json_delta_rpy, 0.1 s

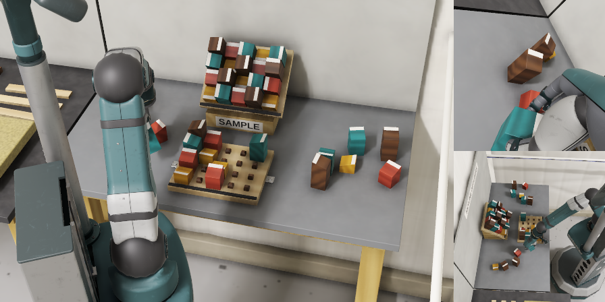R 141 506 112, 4 -20 -98, 8 98 -19, 22, tips 16 21 124, 15 70 125, 7 44 64. Base. Camera 52 -913 1270, 16 73 -66, 97 -25 -4

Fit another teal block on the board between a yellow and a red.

{"arm": {"position": {"x": 2.4, "y": -7.9, "z": 4.5}, "rotation": {"roll": -4.1, "pitch": -1.8, "yaw": 8.0}, "grip": 0.07}}
